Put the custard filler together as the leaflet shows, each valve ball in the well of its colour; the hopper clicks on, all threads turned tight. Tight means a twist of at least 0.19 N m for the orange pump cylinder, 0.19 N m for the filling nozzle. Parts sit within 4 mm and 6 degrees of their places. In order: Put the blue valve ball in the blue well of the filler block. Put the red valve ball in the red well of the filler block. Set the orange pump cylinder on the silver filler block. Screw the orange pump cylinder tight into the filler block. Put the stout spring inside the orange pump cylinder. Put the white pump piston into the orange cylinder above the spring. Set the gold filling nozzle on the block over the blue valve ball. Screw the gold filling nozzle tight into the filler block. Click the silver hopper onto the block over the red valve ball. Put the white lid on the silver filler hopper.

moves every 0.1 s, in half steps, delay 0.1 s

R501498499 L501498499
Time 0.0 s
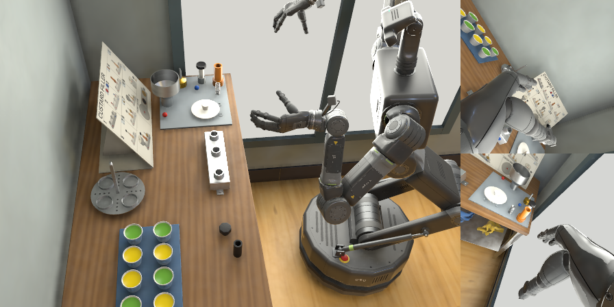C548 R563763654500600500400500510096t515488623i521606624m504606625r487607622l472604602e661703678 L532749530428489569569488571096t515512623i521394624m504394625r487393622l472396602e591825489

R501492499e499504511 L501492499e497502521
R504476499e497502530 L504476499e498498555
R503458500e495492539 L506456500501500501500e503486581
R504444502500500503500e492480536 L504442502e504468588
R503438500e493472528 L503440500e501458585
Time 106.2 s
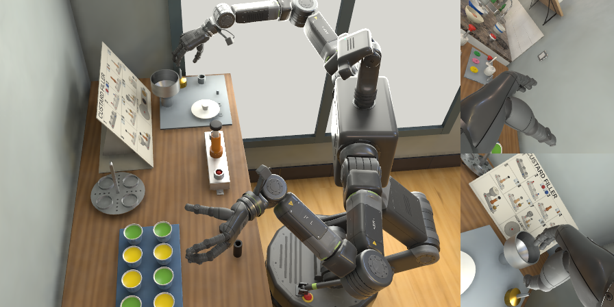C548 R461778625472596506413477456060t515510624i524584625m506585625r490540566l478539559e571740651 L481728399400498491491498600096t515512623i521394624m504394625r487393622l472396602e585761391

R467544589485534486500
R470550581486532488500
R477554567488528489500
R483556550490522492500
R488552532492516494500e482518492
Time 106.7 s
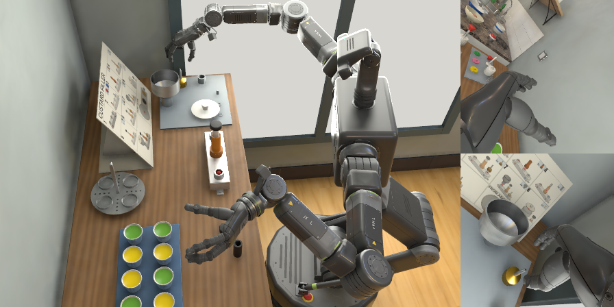C548 R454791643484599500403484482060t515510624i524584625m506585625r490540566l478539559e563747648 L481727399400498491491498600096t515512623i521394624m504394625r487393622l472396602e585761391

R495544518493512495500e486510494
R498530507497510497500
hold
hold
hold
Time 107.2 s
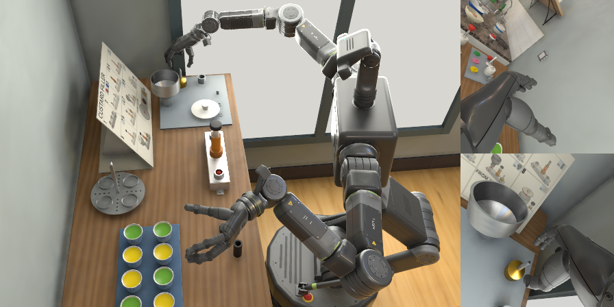C548 R453798645486599499402486490060t515510624i524584625m506585625r490540566l478539559e561748647 L481728399400498491491498600096t515512623i521394624m504394625r487393622l472396602e585761391

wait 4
R501498499
hold
hold
R504518499
R504540499
R504562499
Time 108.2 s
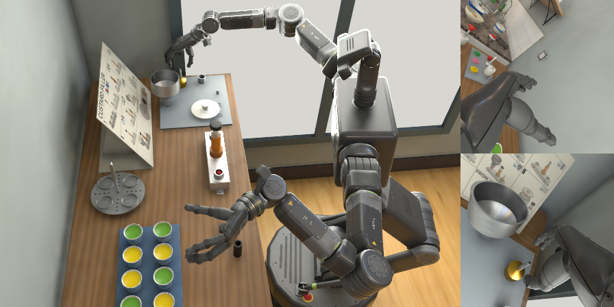C548 R453799645486599499402486489060t515510624i524584625m506585625r490540566l478539559e561748647 L481727399400498491491498600096t515512623i521394624m504394625r487393622l472396602e585761391

R501568499
R501566499
R503556500t500503500i500497500m500497500
R501542501t500505500i500495500m500495500
R503532500i500495500m500495500
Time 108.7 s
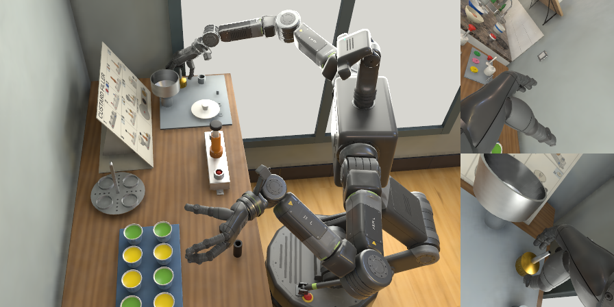C548 R453816645486599499402486489057t515511624i524583625m506583625r490540566l478539559e560756648 L481727399400498491491498600096t515512623i521394624m504394625r487393622l472396602e585761391

R501516499t500505500i500495500m500495500
R503506500t500504500i500495500m500495500
Rt500504500i500495500m500495500
Rt500504500i500495500m500495500
Rt500504500i500495500m500498500
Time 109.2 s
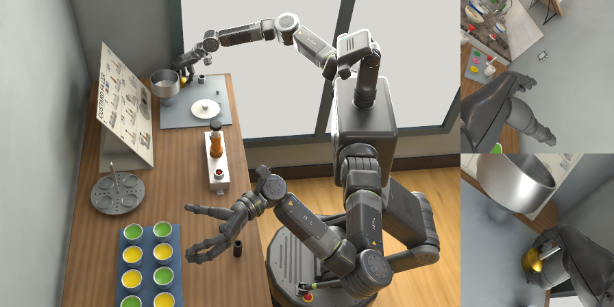C548 R453820645486599499402486489044t515517624i524575625m506576626r490540566l478539559e559758648 L481727399400498491491498600096t515512623i521394624m504394625r487393622l472396602e585761391

Rt500501500i500499500
Rt500508499i499497500m500496499r500500498l501500499
Rt501515498i499494499m500493498r500500497l501500497
Rt501519496i499491498m500491497
Rm500491497r500500497
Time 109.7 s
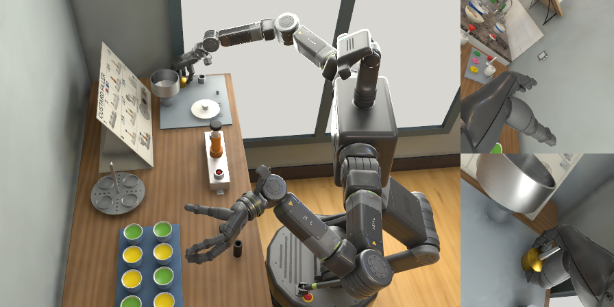C548 R454820645486599499402486489041t515519624i524574626m506575625r490540564l479539557e560758648 L481727399400498491491498600096t515512623i521394624m504394625r487393622l472396602e585761391

Rt501519496i499490498m500489497r500500497l500500498
R504486499500498500500i499490498l501500498e500492500
R509468498500494500500t502519496r500500497l501501498e508484503
R526448493499486501500r500500497l500501498e525476516
R550442484499476501500e548478530
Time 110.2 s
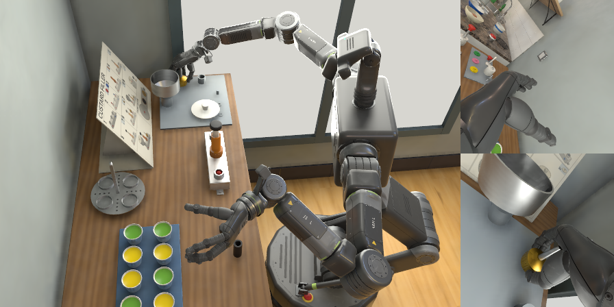C548 R455815644486599498402486485040t515519624i524573625m506574625r490540560l479540554e562755649 L481728399400498491491498600096t515512623i521394624m504394625r487393622l472396602e586761391

R572446476500468500500r500501497l500500498e564490539
R584450465500462500500e570494539
R587460457500460500500l500501498
R583466449500458500500
R579472445500456500500r500501499
